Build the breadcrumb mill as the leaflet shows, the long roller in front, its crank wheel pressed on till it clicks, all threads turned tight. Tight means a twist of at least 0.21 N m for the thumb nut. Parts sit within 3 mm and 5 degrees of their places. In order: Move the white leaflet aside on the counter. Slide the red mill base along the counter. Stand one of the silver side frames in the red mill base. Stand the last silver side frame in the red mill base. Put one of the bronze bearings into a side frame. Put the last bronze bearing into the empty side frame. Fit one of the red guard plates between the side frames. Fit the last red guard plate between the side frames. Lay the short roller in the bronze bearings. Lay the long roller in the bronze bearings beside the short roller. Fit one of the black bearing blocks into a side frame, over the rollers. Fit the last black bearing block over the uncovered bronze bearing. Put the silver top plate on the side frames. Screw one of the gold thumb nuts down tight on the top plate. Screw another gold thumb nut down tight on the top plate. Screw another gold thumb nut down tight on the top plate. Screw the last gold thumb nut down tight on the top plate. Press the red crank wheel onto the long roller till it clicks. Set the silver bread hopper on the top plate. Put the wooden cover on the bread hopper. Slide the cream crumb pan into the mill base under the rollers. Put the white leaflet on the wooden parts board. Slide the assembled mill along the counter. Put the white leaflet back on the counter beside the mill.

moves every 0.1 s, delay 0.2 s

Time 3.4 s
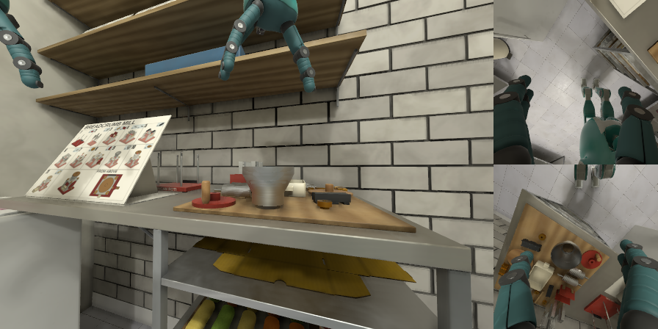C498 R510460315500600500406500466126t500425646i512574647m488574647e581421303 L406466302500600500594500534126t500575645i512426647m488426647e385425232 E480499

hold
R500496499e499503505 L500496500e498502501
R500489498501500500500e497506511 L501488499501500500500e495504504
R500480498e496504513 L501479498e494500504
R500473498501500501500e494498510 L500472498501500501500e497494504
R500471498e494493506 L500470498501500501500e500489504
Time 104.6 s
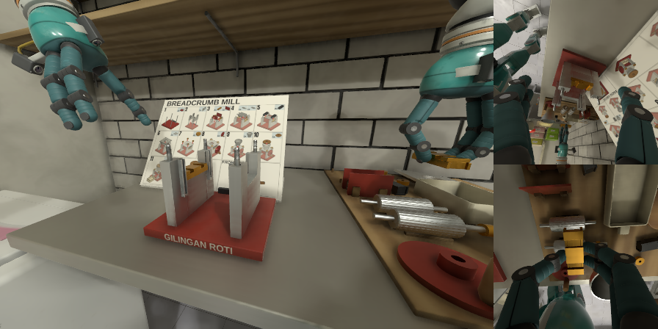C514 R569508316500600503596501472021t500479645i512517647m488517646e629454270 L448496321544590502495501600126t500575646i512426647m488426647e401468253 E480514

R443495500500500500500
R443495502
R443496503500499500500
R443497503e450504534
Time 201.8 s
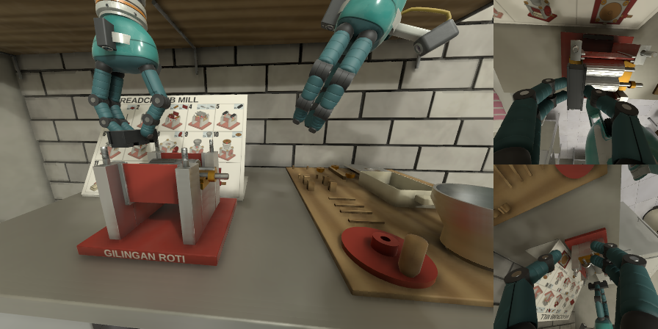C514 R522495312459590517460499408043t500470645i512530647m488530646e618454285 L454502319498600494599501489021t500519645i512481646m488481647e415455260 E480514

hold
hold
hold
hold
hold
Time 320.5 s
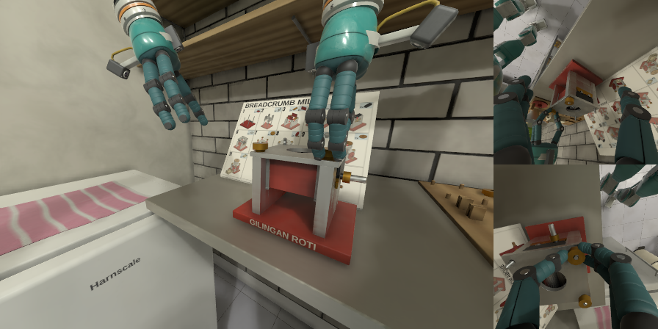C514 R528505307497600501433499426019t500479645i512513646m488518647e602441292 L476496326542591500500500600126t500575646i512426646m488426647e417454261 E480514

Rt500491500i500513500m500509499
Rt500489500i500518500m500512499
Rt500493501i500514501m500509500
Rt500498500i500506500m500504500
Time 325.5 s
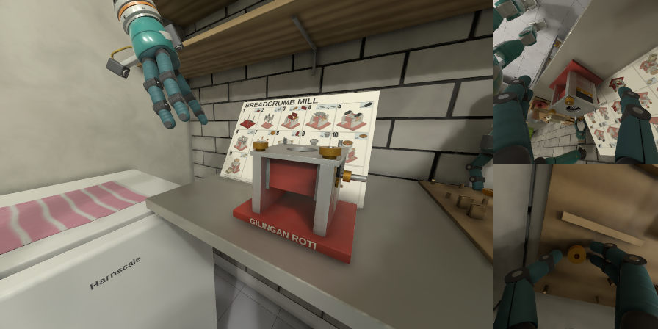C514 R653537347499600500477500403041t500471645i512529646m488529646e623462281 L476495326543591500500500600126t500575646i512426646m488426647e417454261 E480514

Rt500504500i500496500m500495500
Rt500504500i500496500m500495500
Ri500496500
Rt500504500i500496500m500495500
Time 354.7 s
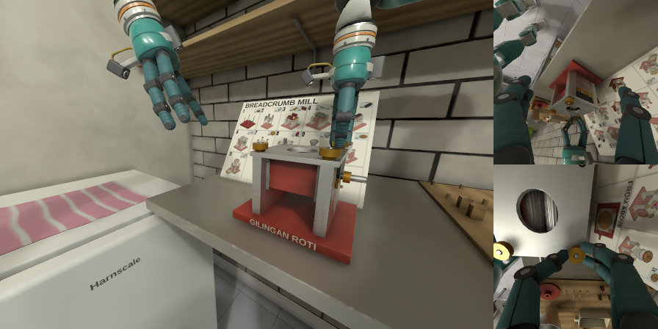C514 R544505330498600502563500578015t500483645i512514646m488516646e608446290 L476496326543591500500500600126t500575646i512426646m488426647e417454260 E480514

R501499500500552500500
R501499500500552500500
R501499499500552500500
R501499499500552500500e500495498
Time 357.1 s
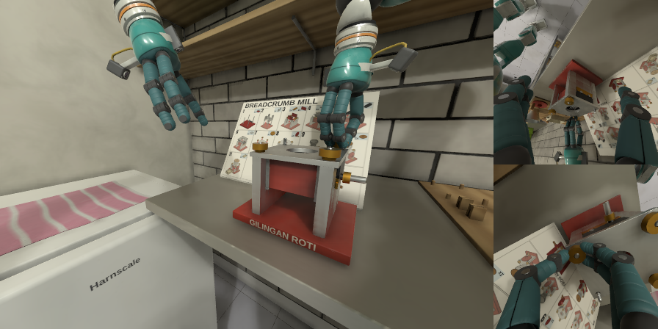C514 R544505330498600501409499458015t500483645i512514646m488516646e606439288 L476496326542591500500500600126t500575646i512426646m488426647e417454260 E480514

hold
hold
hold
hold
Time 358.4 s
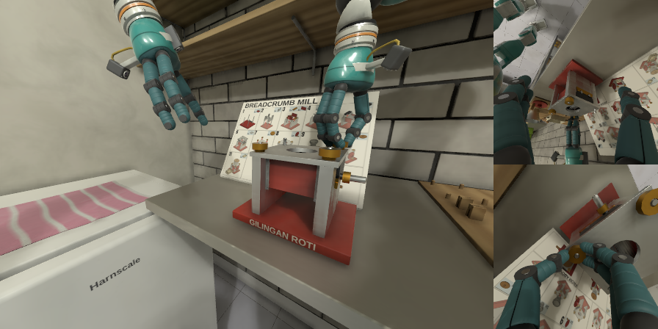C514 R544505330498600501405499468015t500483645i512514646m488516646e606439288 L476496326542591500500500600126t500575646i512426646m488426647e417454260 E480514

hold
hold
hold
R500500500500500500500
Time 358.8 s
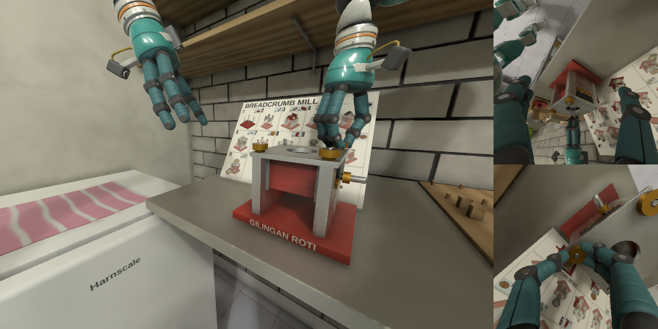C514 R544505330498600501406499467015t500483645i512514646m488516646e606440288 L476496326542591500500500600126t500575646i512426646m488426647e417455260 E480514

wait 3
Rt500529484i500477489m500478490
Rt500515494i500488496m500489496
Rt500499500i500500501m500500501
Rt500498500i500502500m500501500
Rt500498500i500503500m500502500
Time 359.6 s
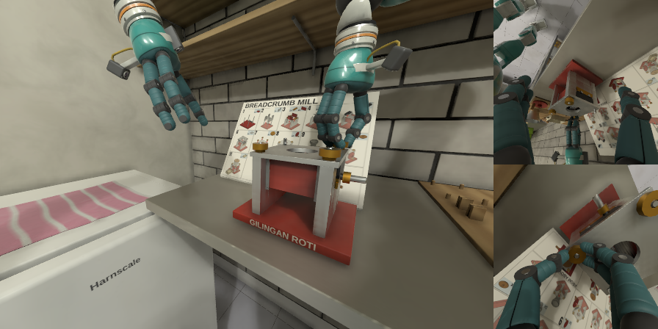C514 R544505330498600501406499467017t500482645i512515647m488517646e607440288 L476496326542591500500500600126t500575646i512426646m488426647e417455260 E480514

Rt500497499i500504499m500503499
Rt500493500i500510500m500508500
Rt500493500i500511499m500509500
Rt500496501i500509500m500506501
Ri500503500m500502500
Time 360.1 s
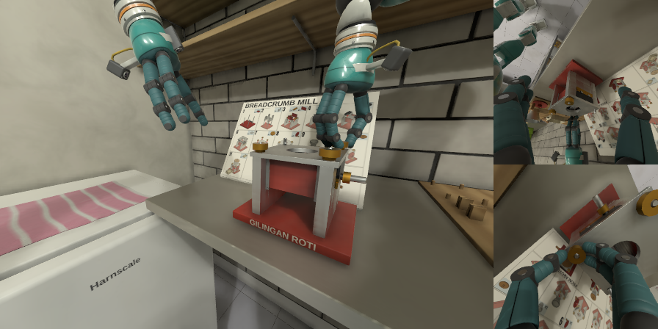C514 R544505330498600501406499467032t500475645i512523646m488524646e607440288 L476496326542591500500500600126t500575646i512426646m488426647e417455260 E480514

hold
R499494500501501500500m500499500
R498485500501502500500
R495479495
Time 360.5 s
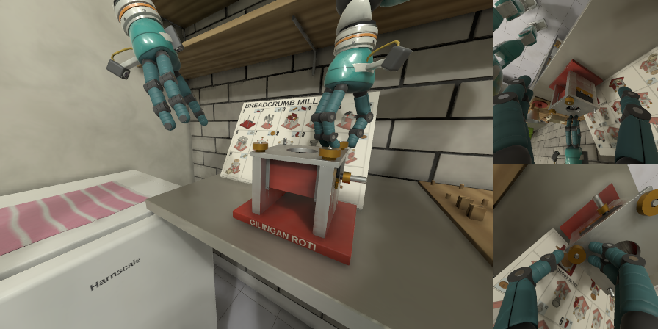C514 R544505330498600501405499467036t500473646i512527646m488526646e607439288 L476496326542591500500500600126t500575646i512426646m488426647e417455260 E480514

R490478487
R486479479
R482480475
R482484475
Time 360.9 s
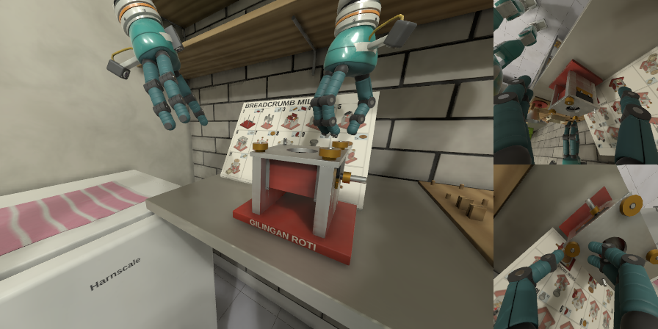C514 R541497327498600502405499469036t500473646i512527646m488526646e606436287 L476496326542591500500500600126t500575646i512426646m488426647e417454260 E480514

R485487478
R490491485
hold
hold
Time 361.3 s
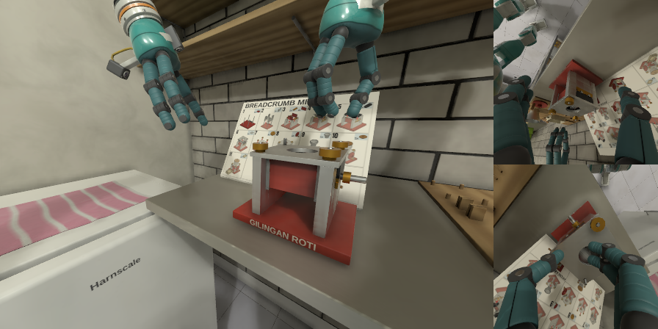C514 R534490316498600502405499469036t500473646i512527646m488526646e604433287 L476496326543591500500500600126t500575646i512426646m488426647e417454260 E480514

R500500500
R500500500
hold
L499500500 B500500499
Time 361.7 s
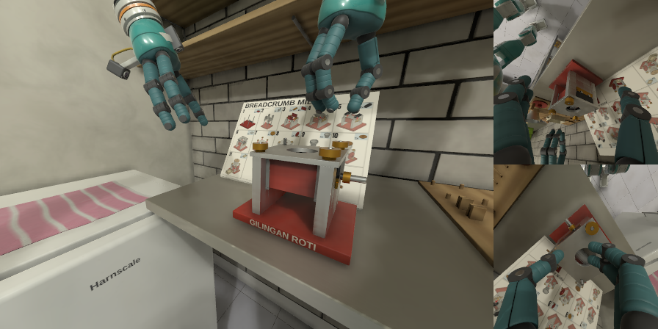C514 R534490316498600502405499469036t500473646i512527646m488526646e604433287 L476496326542591500500500600126t500575646i512426646m488426647e417455260 E480514

L498500499 B500501498
L498500499500499500500 B501501496
L497500498 B501502495
L496500498500498500500 B501502493
L495500498500498500500 B501502491
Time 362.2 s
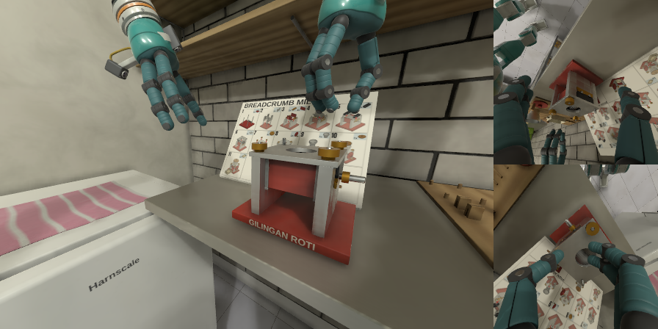C514 R534490316498600502405499469036t500473646i512527646m488526646e604433287 L475496326542591500499500600126t500575646i512426646m488426647e416454260 E480514

L494500497500498500500 B501503490
L494500497500498500500 B501503489
L493500496500497500500 B502504487
L492500496500497500500 B502504486
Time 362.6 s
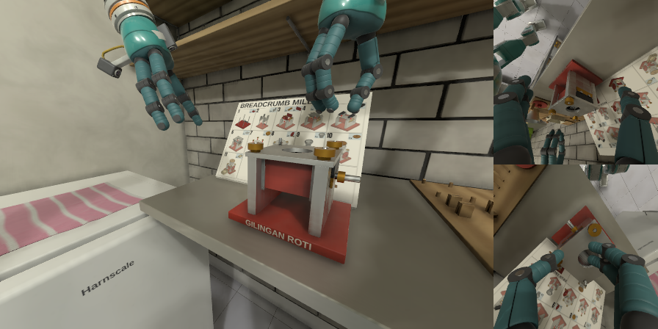C514 R534490316498600502405499469036t500473646i512527646m488526646e604433287 L473496325542591502496500600126t500575646i512426646m488426647e413454258 E480514

L491501496500497500500 B502504485
L491500495500497500500 B502505484
L491500494500497500500 B502505482
L490500494500496500500 B503505481
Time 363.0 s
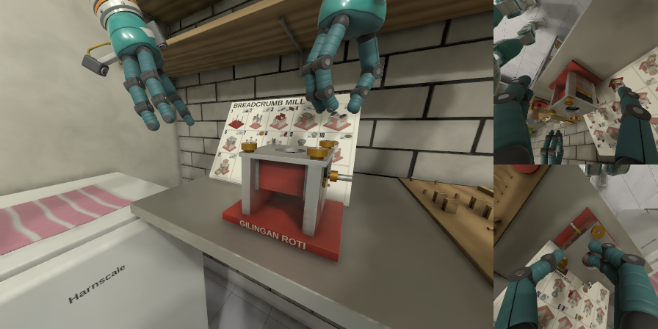C514 R534490316498600502405499469036t500473646i512527646m488526646e604433287 L469496323542591504491500600126t500575646i512426646m488426647e408454256 E480514

L489500494500496500500 B503506480
L490500494500496500500 B503506479
L488500493500496500500 B503506479
L489500492500495500500 B503506478
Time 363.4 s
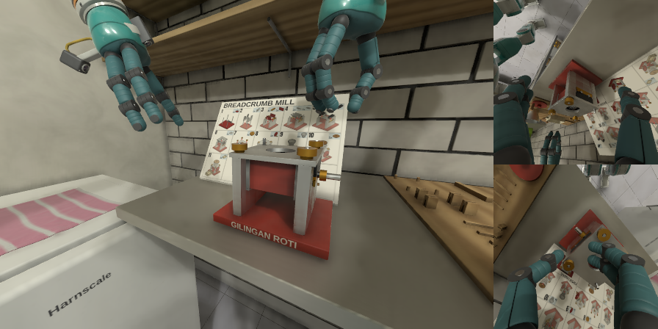C514 R534490316498600502405499469036t500473646i512527646m488526646e604433286 L465496320542591506486500599126t500575646i512426646m488426647e403454253 E480514

L489500492500495500500 B503507477
L488500491499496500500 B503507476
L487500491499496500500 B503507476
L488500491500495500500 B503507476
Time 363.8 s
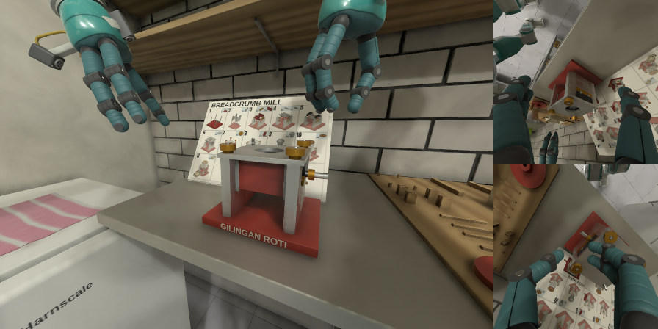C514 R534490316498600502405499469036t500473646i512527646m488526646e604433286 L461496317541591509479500598126t500575646i512426646m488426647e398453248 E480514

L489500491500495500500 B503507476
L489500490500495500500 B504507475
L489500489500495500500 B504507475
L488500490500495500500 B503507475
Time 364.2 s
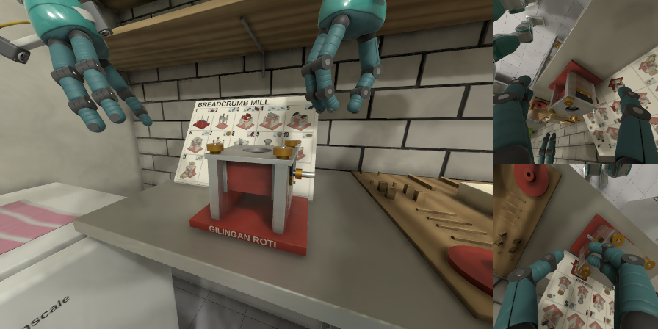C514 R534490316498600502405499469036t500473646i512527646m488526646e604433286 L456496313541591512472500596126t500575646i512426646m488426647e393453243 E480514

L488500489500495500500 B503507475
L490500488500495500500 B503507475
L490500489500495500500 B503507476
L490500490500495499500 B503507476
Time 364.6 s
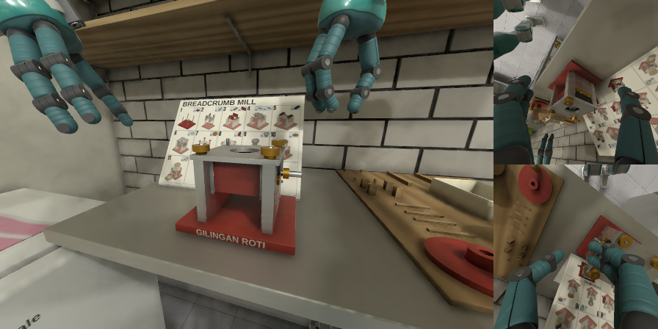C514 R534490316498600502405499469036t500473646i512527646m488526646e604433287 L450496308539591515464500593126t500575646i512426646m488426647e388452236 E480514

L490500490500496500500 B504507476
L490500489500496500500 B504506477
L491500490500496500500 B503506478
L492500490499495500500 B503506479
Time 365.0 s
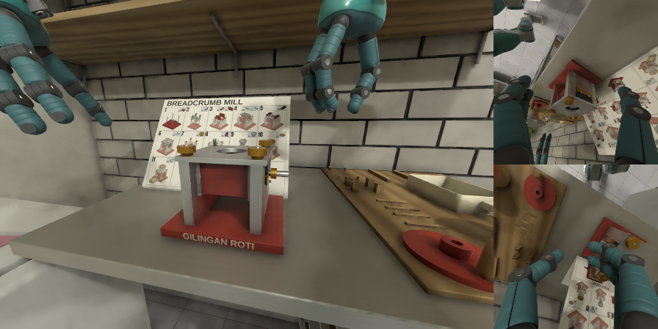C514 R534490316498600502405499469036t500473646i512527646m488526646e604433286 L446496304539591518459500591126t500575646i512426646m488426647e384451231 E480514

L493499490500496500500 B503506479
L493500490500496500500 B502506480
L493500491500496500500 B502506481
L493500491500497500500 B502505482
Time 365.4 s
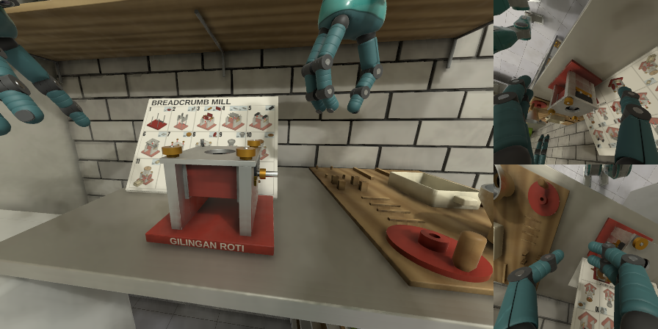C514 R534490316498600502405499469036t500473646i512527646m488526646e604433287 L442496299537591521452500588126t500575646i512426646m488426647e381451224 E480514

L494500491500497500500 B502504483
L495500493499497500500 B502504485
L496500493500497500500 B502504486
L496500493500497500500 B502504487
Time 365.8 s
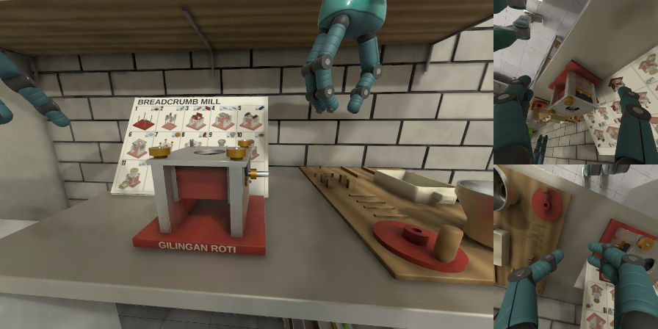C514 R534490316498600502405499469036t500473646i512527646m488526646e604433286 L440496296536591522448500586126t500575646i512426646m488426647e379450220 E480514

L496500494500498500500 B502504488
L497500495500498500500 B502503490
L497500496 B501502492
L498500497500499500500 B501502493
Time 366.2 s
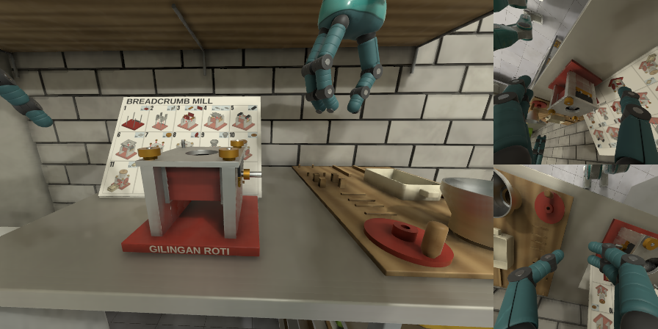C514 R534490316498600502405499469036t500473646i512527646m488526646e604433287 L438496293535591524445500583126t500575646i512426646m488426647e378450216 E480514

L499500497500499500500 B501502494
L499500497 B500501496
B500501498
hold
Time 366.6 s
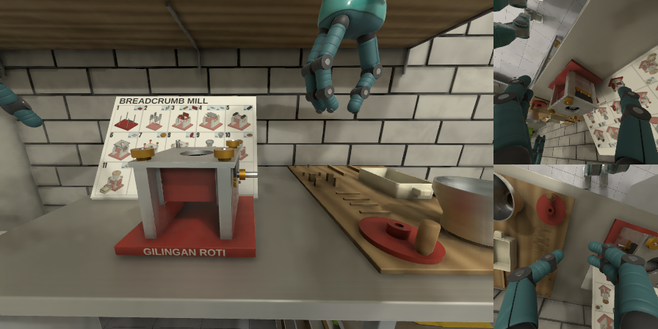C514 R534490316498600502405499469036t500473646i512527646m488526646e604433287 L437496292535591524443500582126t500575646i512426646m488426647e377450215 E480514

L500499500
hold
hold
L500500500
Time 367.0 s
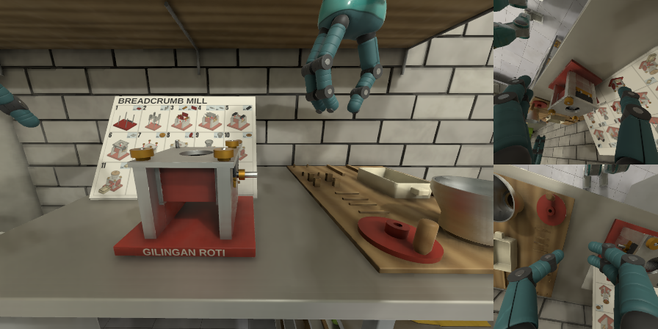C514 R534490316498600502405499469036t500473646i512527646m488526646e604433287 L437496292535591524443500583126t500575646i512426646m488426647e377450214 E480514

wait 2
R509502499500499500500t500497500i500502500m500503500 L500500500
R520505499500497500500
R533509498500492500500t500497500
R541513498500486500500
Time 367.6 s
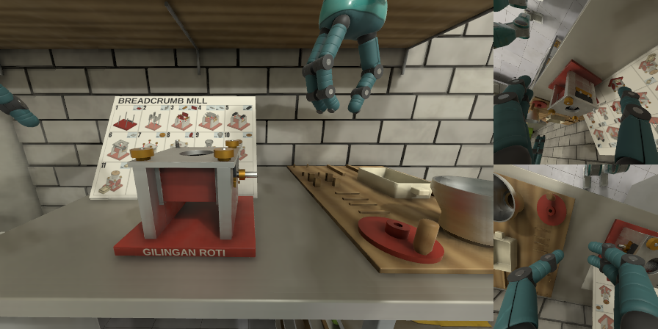C514 R537490316498600502405499468038t500472646i512527646m488527646e607434285 L437496292535590524443500583126t500575646i512426646m488426647e377450214 E480514

R548515497499479501500
R554516497499474501500
R557517496500470500500
R557518496500468500500
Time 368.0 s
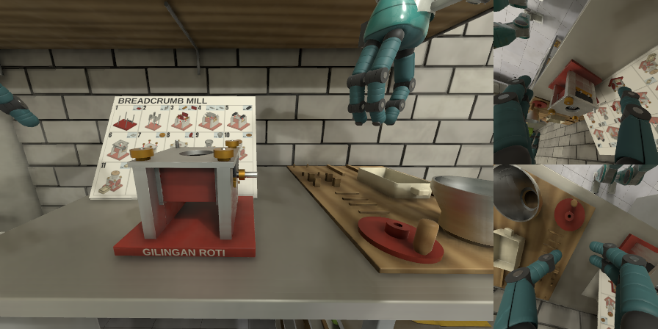C514 R558497315497600502419499442041t500470646i512528646m488529646e622441274 L437496292535590524444500583126t500575646i512426646m488426647e377450214 E480514

R556517496499467500500
R556517497500466500500
R557518497500467501500
R557518497500468501500e514512467
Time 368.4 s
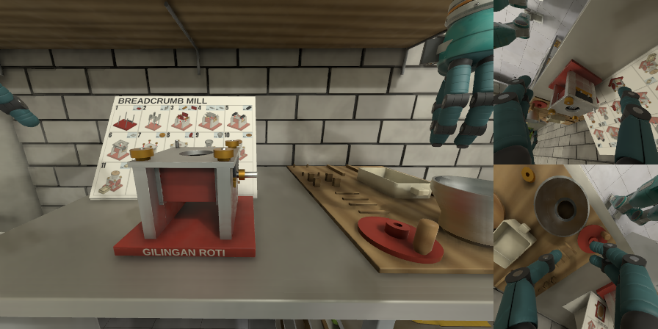C514 R583504313497600501455500411041t500470646i512528646m488529646e634448257 L437496292535590524444500583126t500575646i512426646m488426647e377450214 E480514

R555517497500470500500e511512471
R552516497500473500500e508510475
R545518497500479500500
R534518498501485500500
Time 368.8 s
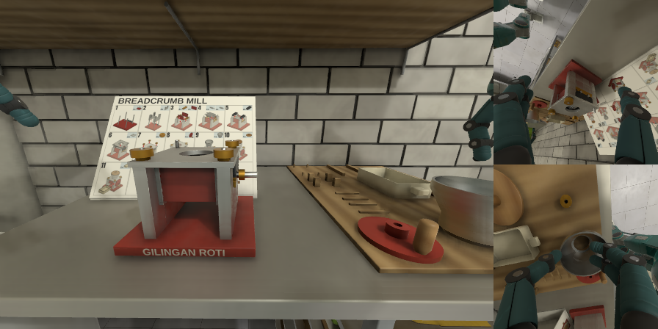C514 R607512312497600500497500400041t500470646i512528646m488529646e639452244 L437496292535591524443500582126t500575646i512426646m488426647e377450215 E480514

R521517499501492499500
R509515500500497499500
R502509500
hold
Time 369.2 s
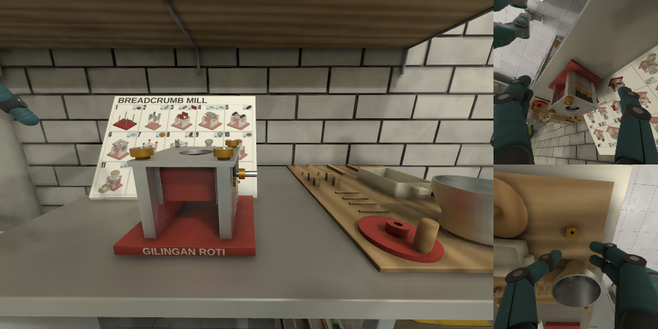C514 R617519311497600500511501401041t500470646i512528646m488529646e639453240 L437495292535591524443500583126t500575646i512426646m488426647e377450215 E480514

R500500500
hold
hold
hold
hold
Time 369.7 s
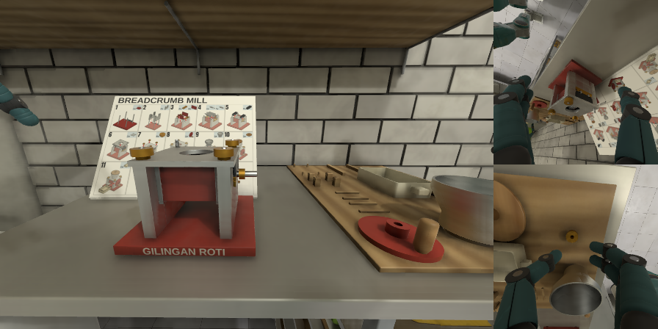C514 R617520311497600500511501401041t500470646i512528646m488529646e639452240 L437496292535591524443500583126t500575646i512426646m488426647e377450215 E480514

R501508502501500500500
R503517504501500499500
R503525504
R502528503501500499500
R502526502
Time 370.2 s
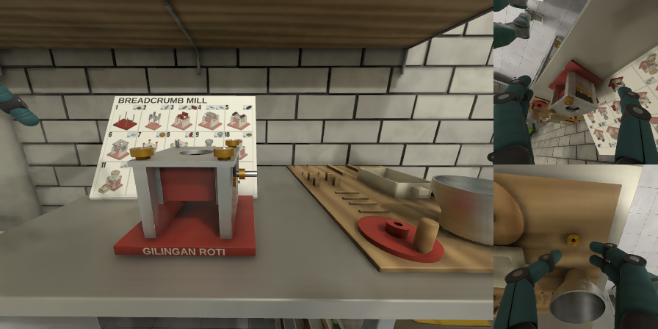C514 R618526313498600501511501401041t500470646i512528646m488529646e639452242 L437496292535591524443500583126t500575646i512426646m488426647e377450215 E480514

R501521500
R500517500
R500513499
R500507500
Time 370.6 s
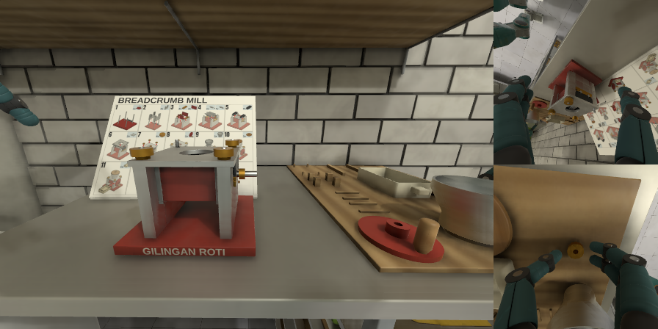C514 R618536313499600502511502401041t500470646i512528646m488529646e638451245 L437496292535591524444500583126t500575646i512426646m488426647e377450215 E480514

R500502500
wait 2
Rt500505500i500496500m500496500
hold
Rt500505500i500496500m500496500
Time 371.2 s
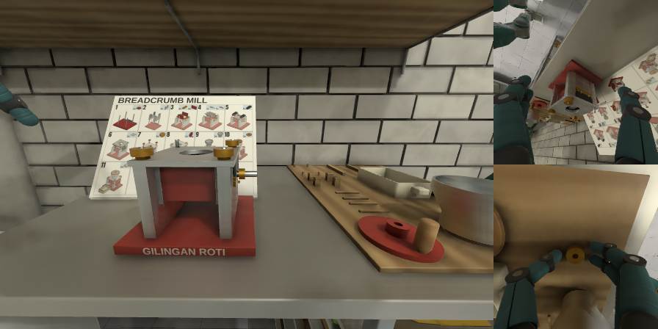C514 R618537313499600502511502401038t500472646i512527646m488527646e638451246 L437496292535591524443500583126t500575646i512426646m488426647e377450215 E480514

Rt500505500i500496500m500496500
Rt500505500i500496500m500496500
Rt500505500i500496500m500496500
Rt500505500i500496500m500496500
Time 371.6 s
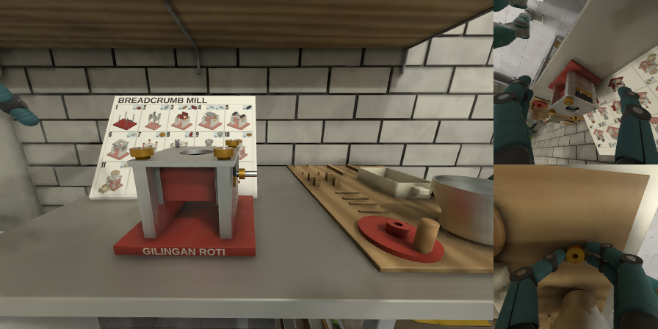C514 R618537313499600502511502401027t500478646i512522646m488522646e638451246 L437496292535591524443500583126t500575646i512426646m488426647e377450215 E480514

Rt500505500i500496500m500496500
Rt500505500i500496500m500496500
Rt500500499i500501500m500496500
Rt500504498i500498499m500498499
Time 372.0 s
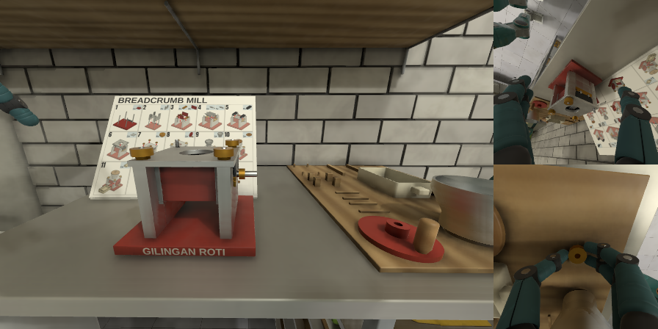C514 R618537313499600502511502401021t500481646i512520647m488519647e638451246 L437496292535591524443500583126t500575646i512426646m488426647e377450215 E480514

Rt500508497i500495498m500496498
Rt500509497m500496498
Rt500507498m500496499
R500495500t500507498i500494499m500495499e502504497
